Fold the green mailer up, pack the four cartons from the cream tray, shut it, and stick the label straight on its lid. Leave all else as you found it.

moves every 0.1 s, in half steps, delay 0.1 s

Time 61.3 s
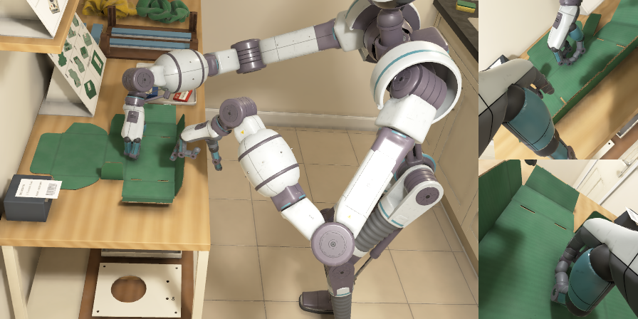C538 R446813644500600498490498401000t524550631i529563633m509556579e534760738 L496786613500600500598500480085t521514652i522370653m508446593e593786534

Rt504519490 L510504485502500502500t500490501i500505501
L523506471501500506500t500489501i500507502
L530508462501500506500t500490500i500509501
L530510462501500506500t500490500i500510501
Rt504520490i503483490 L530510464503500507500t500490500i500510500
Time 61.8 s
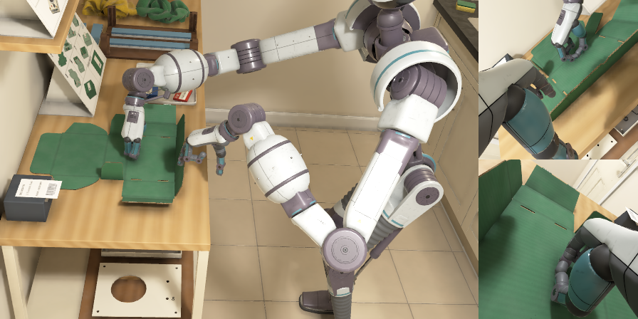C538 R446813644500600498490498401000t524549631i529563633m509556579e534760738 L502787606495600501598505480063t522498653i522383655m508446593e603785527

L530510464503500507500t500489500i500510500
L528514464501500506500t500489500i500511500
L524524467501500506500t500489500i500511500
L511540480501500506500t500490500i500511500
L500550488501500506500t500492500i500511500
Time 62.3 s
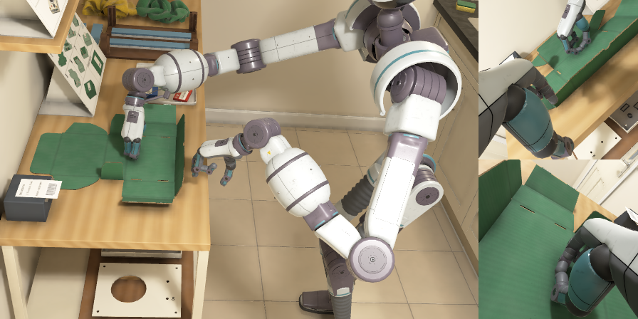C538 R446813644500600498490498401000t524550631i529563633m509556579e534760738 L509791599489599502597511481039t521482653i522399655m508446593e619783519

L492558497501500506500t500498500i500504500
L486556498503500507500t501487498i502515498m501500497e532512503
L466544497502500511500t500501500i500502500m501500500e517512509
L444528493502498512500t500498500i500504500e498514514
L432514495502500511500t500505501i499495501m500500502
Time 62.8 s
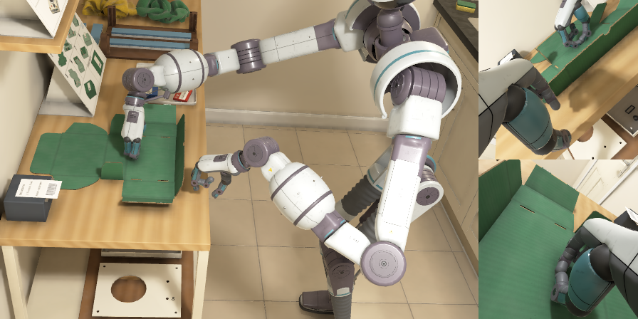C538 R446813644500600498490498401000t524550631i529563633m509556579e534760738 L503802598481598503596519481027t522475653i522410655m509446592e624787521

L429510499
L428506505502500502500
L429504515i499498500
L433498526499500494500i499498500
L440490535496500485500
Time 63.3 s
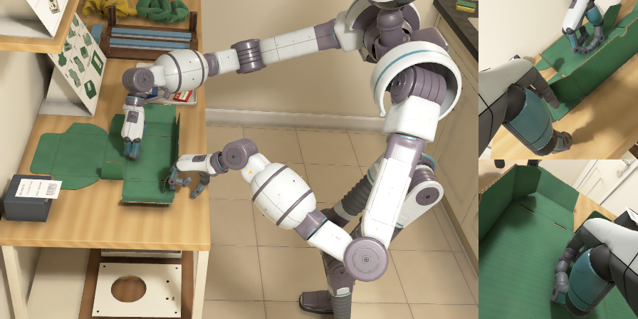C538 R446813644500600498490498401000t524550631i529563633m509556579e534760738 L486802600480598504596520481030t522477653i522408655m509446593e611789528

L446482544495500479500i500498500
L456482550494500475500
L473484554494500477500
L489488555495500481500
L502496553
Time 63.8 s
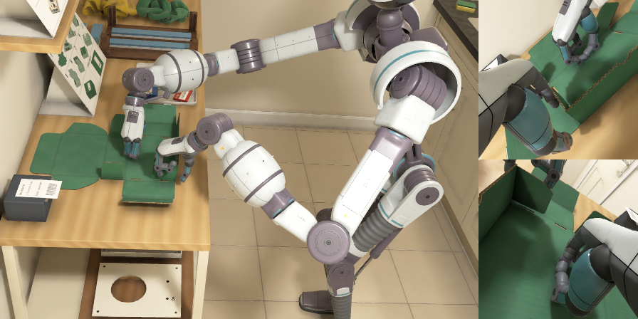C538 R446813644500600498490498401000t524550631i529563633m509556579e534760738 L479798612498600500598502481031t522478653i521406655m509446593e588788540

L506502550i500499499
L509504546i500500499
L513504547
L516504541
L517504533
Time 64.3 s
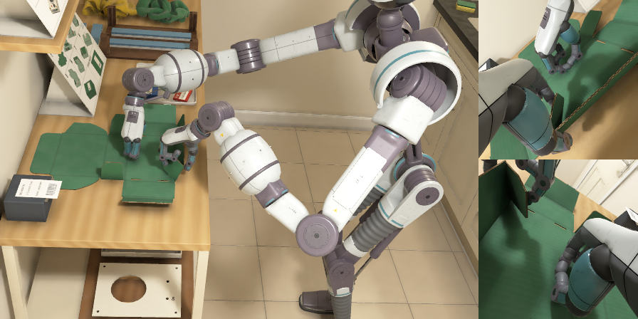C538 R446813644500600498490498401000t524550631i529563633m509556579e534760738 L482798624499600500598501481031t522478653i521406654m509446593e585790547

L511502520
L501498506i500501501
L482470489
L468440473502500498500
L471422453507496497500
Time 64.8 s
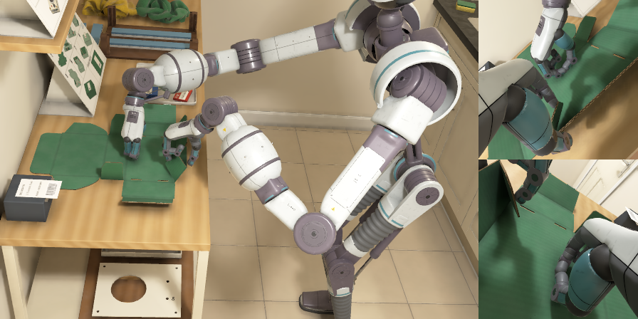C538 R446813644500600498490498401000t524550631i529563633m509556579e534760738 L482791625499600500598501481032t522478653i521406655m509446593e582789548

L486428435513492496500t499499500
L500448413521488497500e526482450
L505466395527486496500
L509482384533486495500
L509492384535488496500
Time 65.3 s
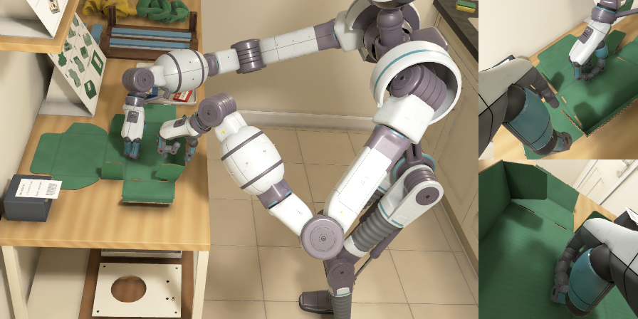C538 R446813644500600498490498401000t524550631i529563633m509556579e534760738 L482778604501598519600501490031t521477653i521407655m509446593e589785536

L508504386537488496500
L506516389537488498500
L503540395537486498500
L499562405535484500500
L498582423535486500500
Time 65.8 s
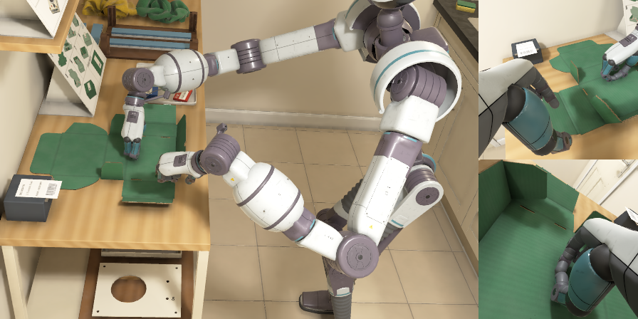C538 R446813644500600498490498401000t524550631i529563633m509556579e534760738 L484783578499587549600501502030t521477653i521407655m509446593e610789529

L497594443533490499500e564546531
L497606471530494501500
L494606497524496502500
L497572508514498500500
L497530506
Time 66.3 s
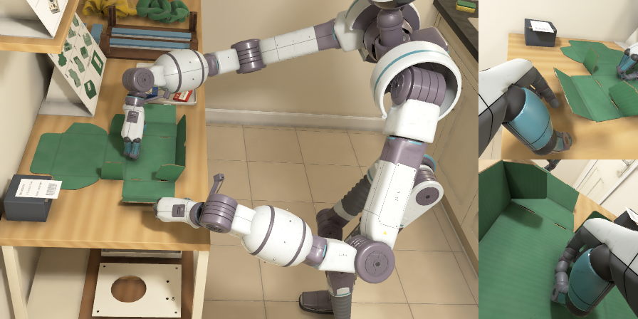C538 R446813644500600498490498401000t524550631i529563633m509556579e534760738 L484805572496573568600500506030t521477653i521407655m509446593e622799537

L496506499
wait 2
L496504497
L498504502
L496510528
L495514558
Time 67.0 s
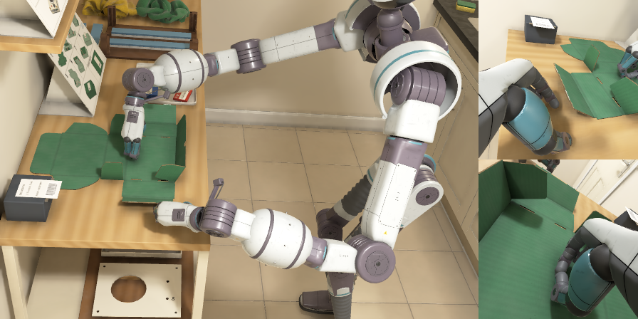C538 R446813644500600498490498401000t524550631i529563633m509556579e534760738 L484805572495573568600500507030t521477653i521407655m509446593e622800538

L493512570
L492506562
L492502547
L495498534
L495488521494500501500
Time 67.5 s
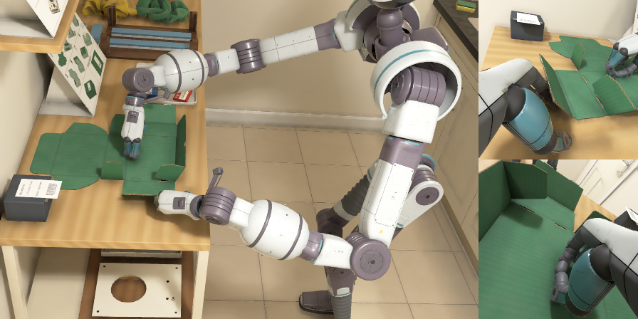C538 R446813644500600498490498401000t524550631i529563633m509556579e534760738 L483806587495573568600500507030t521477653i521407655m509446593e620803543

L495480515487500504500
L498470514479500507500
L497468516474500510500
L496462522474502508500i500501499
L494458525477502502500
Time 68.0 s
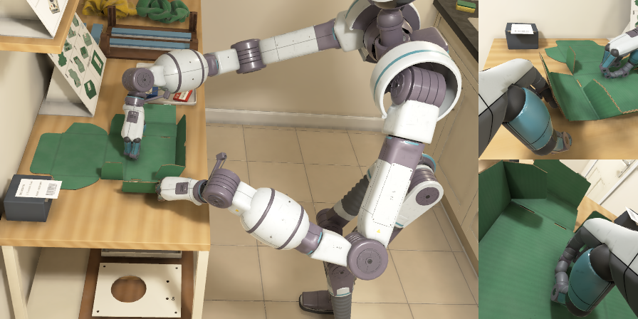C538 R446813644500600498490498401000t524550631i529563633m509556579e534760738 L483800591491582556600507507031t521477653i521406655m509446593e618801541

L493456531480502499500
L492460537480500497500
L493468543480500499500
L494472548482500499500
L494480548482500499500
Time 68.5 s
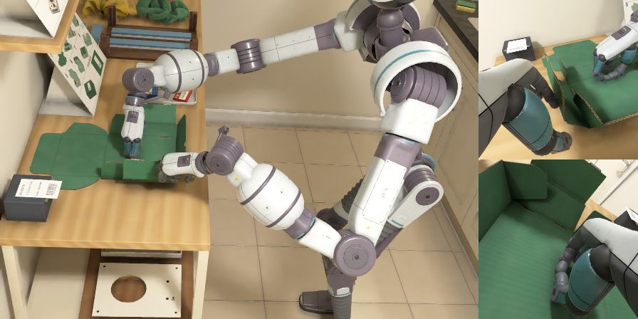C538 R446813644500600498490498401000t524550631i529563633m509556579e534760738 L483790599491591540600508506030t521477653i522407654m509446593e607798542

L493486545486500498500i500500501
L493494529490500498500
hold
L496506501500502498500
hold
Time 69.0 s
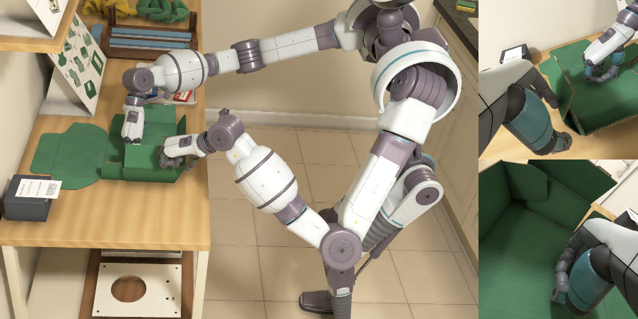C538 R446813644500600498490498401000t524550631i529563633m509556579e534760738 L482786606491594532600508506030t521477653i522407655m509446593e601797544

L496506501
Rt503516492i502487492m500499501 L501514480503504496500t500496500i500504500
Rt501501498i499503499m500499506 L512526439504510488500t500495500i501506500
Rt501487501i497519502m500497510 L530528418500518486500t500495500
Rt500478503i496524503m500500509 L552514429489524492500t500495500i501506500
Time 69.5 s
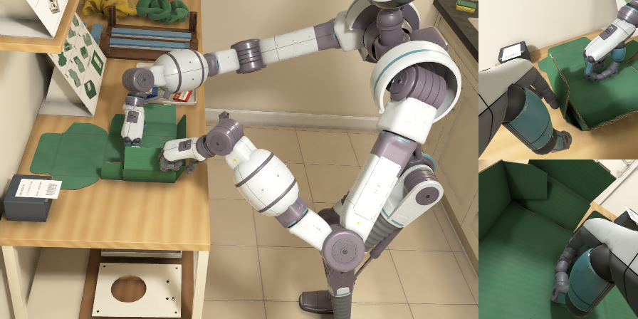C538 R446813644500600498490498401000t524549630i529564631m509555582e535761738 L484789599497594533600503501025t521473654i522411655m509446593e605794537

R502504500t501478505i496528505 L557496461480530499500t500495500i501506500e531470444
R501462508t501479506i495527506m500501504 L543482487477534502500t500495500i500506500
R493426521500506500500t502482503i497520503m500500504 L519470507479534503500t500495500i500506500
R480404533496516501500t500494500i499505501 L503458521479534505500t500495500i500506500
R474424548492526501500t499501500i500495500e506474550 L496456528479536505500t500495500i501506500
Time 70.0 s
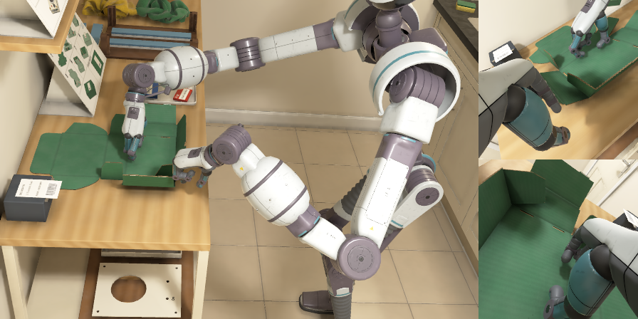C538 R446803646499600499487499401035t525522634i524599635m509555592e533757743 L495786592503598517597502474013t521466654i523420655m509446593e605786527

R468454558489532502500t499505500i501492500 L491458531481536505500t500495500i501506500
R461472565487536504500i501494500 L480464535483536505500t500494500i501506500
R461482565487538504500 L471472544487538506500t500494500i501506500
R459482564487538504500 L457482554491540503500t500494500i501506500
R460478562487538504500 L443494562496540501500t500494500i501506500
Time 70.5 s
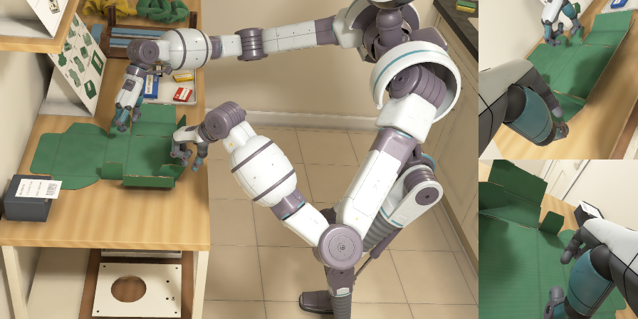C538 R437792661495599490459489409027t524526634i525591635m509555593e538756756 L490776601500600501583501445000t522458654i524429655m509446593e589778529

R459486568489536504500 L432504568500540500500t500494500i501506500
R457498578489534504500 L430508570502540500500t500494500i500504500
R458518586491526503500e523504536 L432510572502540500500t500498499
R461542589496516501500 L435520575500540500500t501489496i502511496m500500498
R472546572 L443534578500540500500t500492498i501505498m500500496
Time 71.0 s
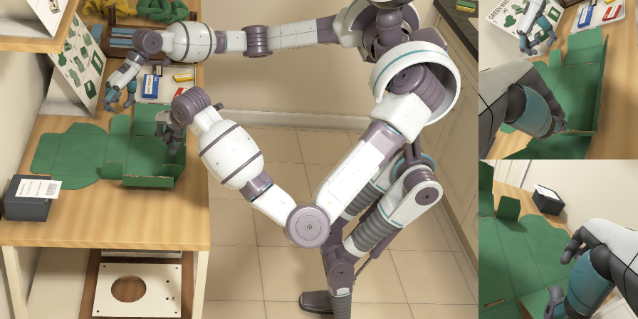C538 R426791679489598483436481425027t524526634i525590635m509555593e544757765 L474777618500600500559500419000t522452654i525436655m509446593e568774544

R486530536 L452552581502540500500t500495499i500501500
R497508508 L463568581502538502500t500496499i499498500m500500496
L467576578502536502500t500497499i500497501m499500500
R502500498500500500500 L476588561500528500500m500500502
L486602538500516500500t500497499m500500503
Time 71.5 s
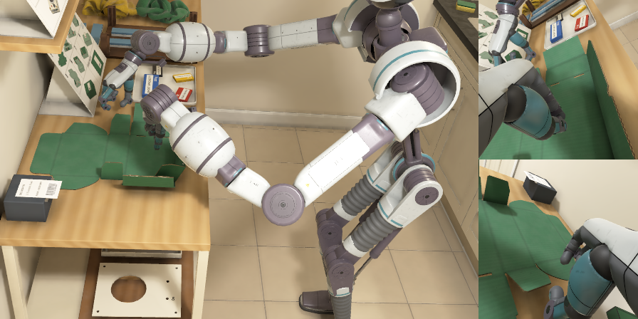C538 R423796686489598484435480426027t524526634i525590635m509555593e545758765 L462792638500600500528500404000t521452654i525435655m508446589e557774561

L495596515500506502500t500495499i500503499
L500566502t501490497i501508497m500500499
R500500498 L500534498t501489497i501510497m500500496
R500502500 L502534498t500499499i500499500
L500538498t500498499i500499500
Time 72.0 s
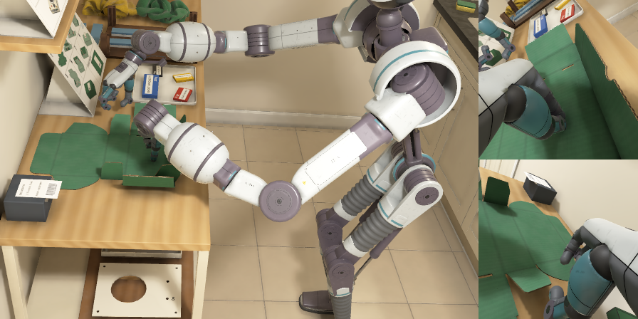C538 R423795686489598483435480426027t524526634i525590635m509555593e545757765 L461806642499600500524500403000t521450653i526436655m509446588e559778564

Lt504473488i505526488
Lt505463483i507534482m500500496
L501538496
Lm500500496
Lm500500496
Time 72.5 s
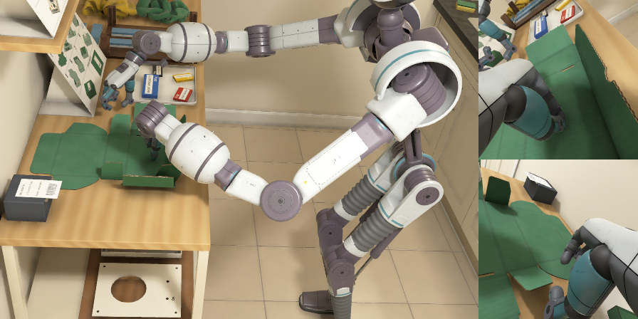C538 R424796686489598483435480426027t524526634i525590635m509555593e545758765 L461806642499600501524501403000t520449652i525437654m509446584e559778565

Lt506464484i507533483
R492502501 Lm500499497
R488504500
R486506498
Lt506468486i506531485
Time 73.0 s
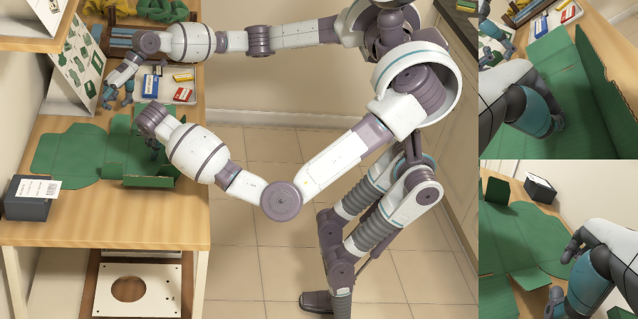C538 R423796686489598483435480426027t524526634i525590635m509555593e544758764 L461806642499600501524501403000t519448653i525437655m509445579e559778565

Lt506470487i506529486
R494502501 Lt505483494i503516493m500500501
Lt504493498i501506498m500500504
Lt506479493i504519492m500501505
R494518499494500499500 Lt507466485i506532484m500500502
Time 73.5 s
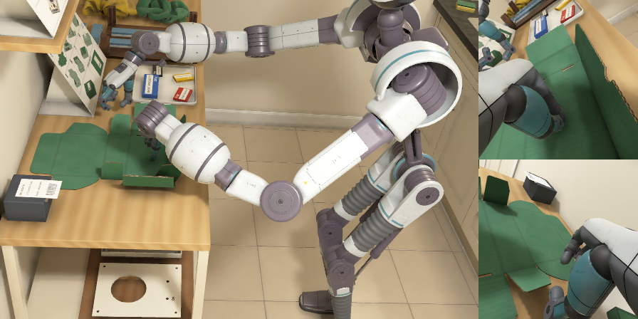C538 R422796686489598483435480426027t524526634i525590635m509555593e544758764 L461806642499600500524501403000t518449653i525437655m509445582e559778565

R494542499486500500500 Lt507468486i506530485m500500498
R494562497480500499500 L499538496t506477491i504523490
R495564493478500498500 Lt505484494i502515494m501500500
R495544479490500498500 Li502516494m500500502
R498522463510500500500 Lt505481493i503518493
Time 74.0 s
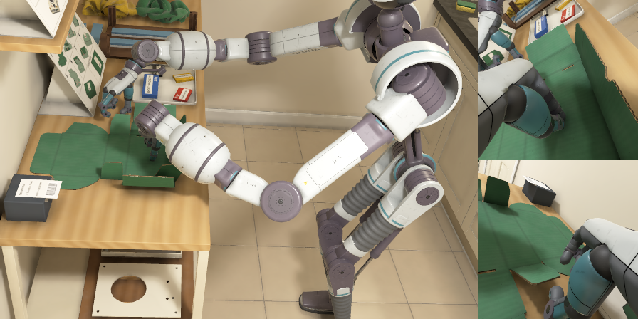C538 R423806685489595470435471430027t524526634i525590635m509555593e547766760 L461806642499600500524500403000t518448653i525437655m509445582e559778564

R497500457524500502500
R498494463530500501500e474466496 Lt504500501i500498501m500501503
R496492473530500501500 Lm500501506
R496490477530500501500 Lm500500507
R496490473522500502500 Lm500500506
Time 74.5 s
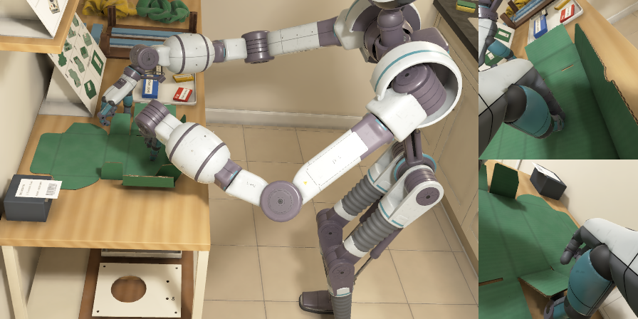C538 R423805677488599491436485425027t524526634i525590635m509555593e541759758 L461806642499600500524500403000t518448653i525436655m509446587e559778565

R495488469t500501499
R495492467498502500500 Lm500500502
R495492469494506499500
R495496469496510499500
R495498467498510500500
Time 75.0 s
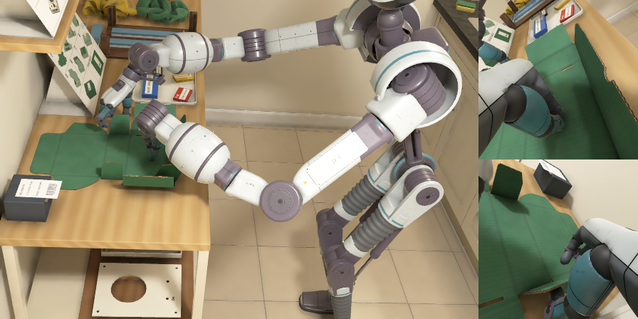C538 R423802670487599496434489426026t524526633i525590635m509555593e539758755 L461806642499600500524500403000t518448653i526435655m509446592e559778564

R496504465500508500500t501500500 Lm500500501
R496508465500508500500
R495512467500510500500
R495516469500510500500
R495522471500508500500
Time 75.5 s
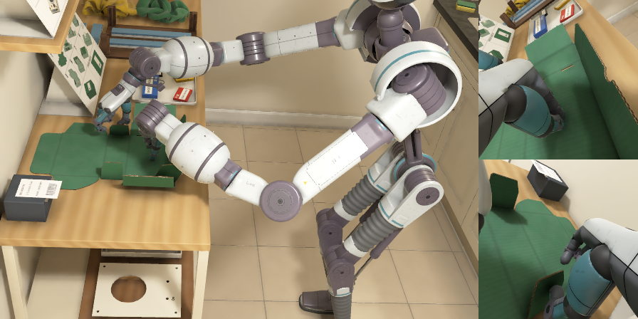C538 R424802662487599497428488432026t524526633i525590635m509555593e538760750 L461806642499600500524500403000t518448653i526435655m509446593e559778565

R495524471500508500500
R496528475500506500500
R497530479
R497534483
R496534485e502506490
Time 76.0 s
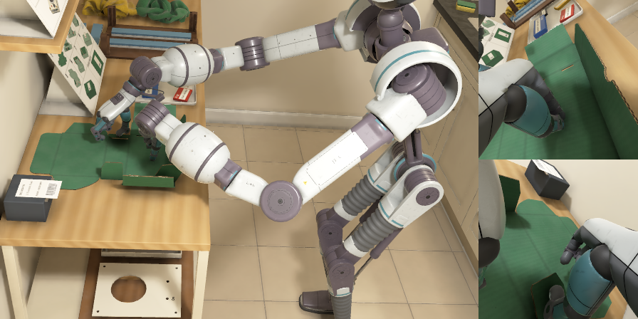C538 R424807656486599497425488435026t524526633i525590635m509555593e538763745 L461806642499600500524500403000t518448653i525435655m509446593e559778564

R495504503498502500500e501496508
R493458531494502497500e501482533
R499426555490502496500e506474554
R512422563491502494500
R533432562493502495500
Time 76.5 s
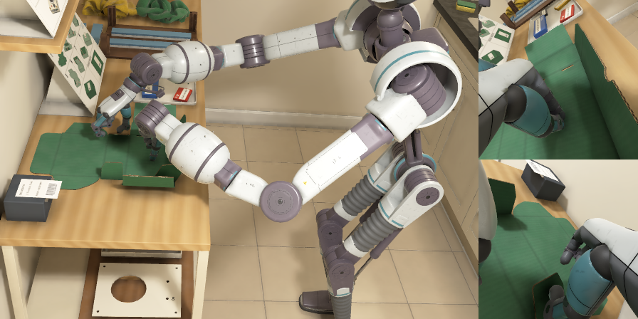C538 R425799661487599493424486437026t525526633i525590635m509555593e539759754 L461806642499600500524500403000t518448653i526435655m509446593e559778565

R554444557
R573462550501504496500
R584472542501506494500
R592484531503510492500
R596496522504514490500
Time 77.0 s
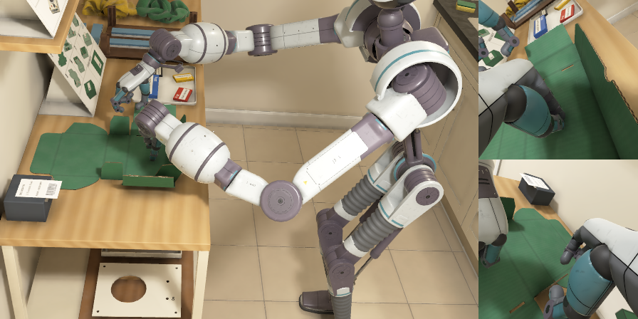C538 R442786674489599492421487440026t525526633i525590635m509555593e550758773 L461806642499600500524500403000t518448653i526435655m509446593e559778565

R599500514504516490500e540500551
R599502512504516490500
R599500514506514491500
R599500514506514489500
R599500514506516489500
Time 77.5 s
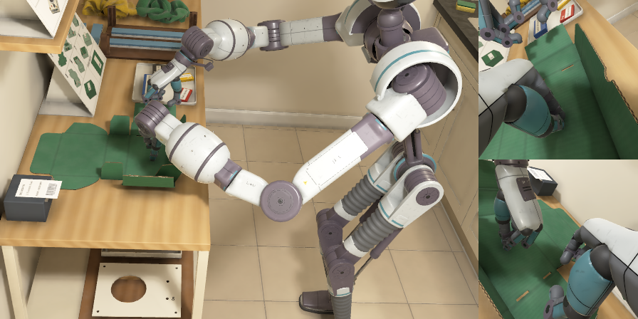C538 R469784679494600497413493451026t525526633i525590635m509555593e561759785 L461806642499600500524500403000t518448653i526435655m509446593e559778565

R599502514506516489500
R573502512503512492500e522492524
R534502505503506494500
hold
hold
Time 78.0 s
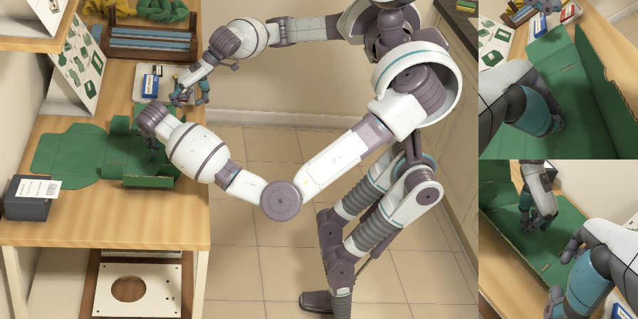C538 R487783682499600500409499459026t525526633i525590635m509555593e566758790 L461806642499600500524500403000t518448653i525435655m509446593e559778565

hold
hold
hold
R494506499
R494508499
hold
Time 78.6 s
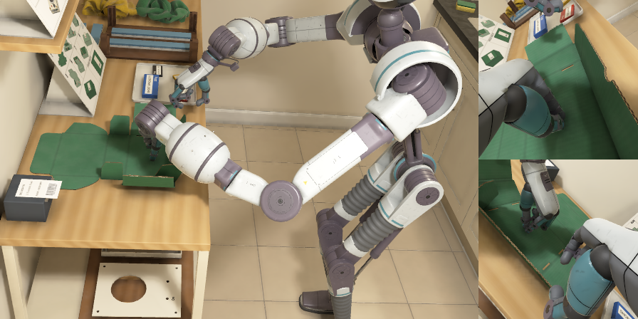C538 R487784681500600500409500459026t525526633i525590635m509555593e565758790 L461806642499600500524500403000t518448653i526435655m509446593e559778565

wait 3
Rt500497506i499505507
Rt500486516i497518516
Rt500473519i497531517
Rt500466512i498530509
Rt499476504i500516502
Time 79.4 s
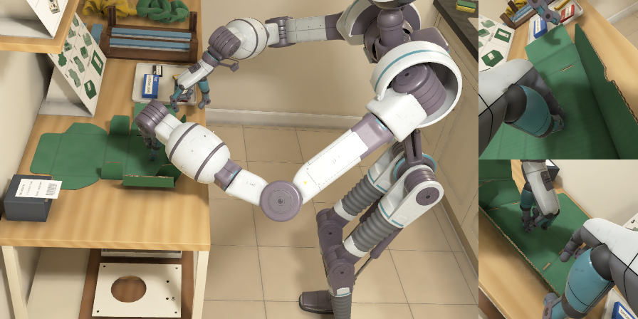C538 R487784681500600500409500459060t525506652i521618654m509555593e566758790 L461806642499600500524500403000t518448653i526435655m509446593e559778565

Rt497488499i500507499
Rt497495499 Lt503501500i500499500
hold
R498506502t499505501i500499501
R514508512498502502500t500510501i500495501
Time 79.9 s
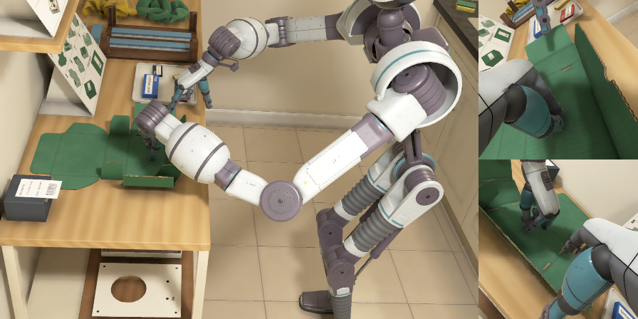C538 R487784681500600500409500459085t522486652i521629653m509555593e566758790 L461806642499600500524500403000t518449653i526436655m509446593e559778565

R530514525497504506500t500511501i500491502 Lt503498500i500502500
R539516533497506506500t500510500i500491501 Lt504496500i500503499m500500499
R539516533497506506500t500510500i500493499 Lt505484495i502515494m500500498
R538514530497506506500t500511500i500496498 Lt507468486i505531485m500501496
R538518530499506506500t500511500 Lt506472489i504527488m500501496
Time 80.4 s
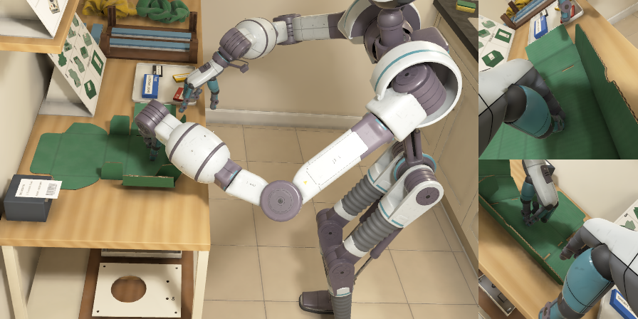C538 R496786688495600498407494463060t522504653i521613657m509555593e578757800 L461806642499600500524501403000t518449653i526436655m509446592e559778565

R538520530499506506500t500511500i500497499 Lt507472488i505527487m500500496
R534526528497506506500t500511500i500494500 Lt506480492i503520491m500500496
R521540522497504506500t500510500i500491500 Lt506486495i502514494m500500496
R504556513497502506500t500509500i500489500 Lt507476490i504523489m500500497
R491566503497500506500t500507500i500489500e526514504 Lt508470487i505530486m500499497
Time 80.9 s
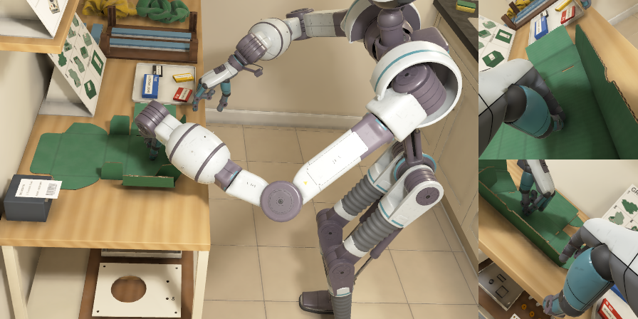C538 R504792695489599496406488468039t522520653i522604655m509555593e590756807 L461806642499600501524501403000t517448652i526437655m509446585e559778565

R480562499497500508500t499501500i500489500e518516499 Lt508467484i506533483m500499497
R460544500496500510500t500501500i500495500 Lt508471487i505528486m500499497
R443528499496500512500t500502500i500495500 Lt505502501i499498500m500500501
R430516497t500504499i500496499m500500499 Lt506495499i501505498m500500505
R429512490499500504500t501512498i502487498m500500497 Lt509470487i506529486m500500503
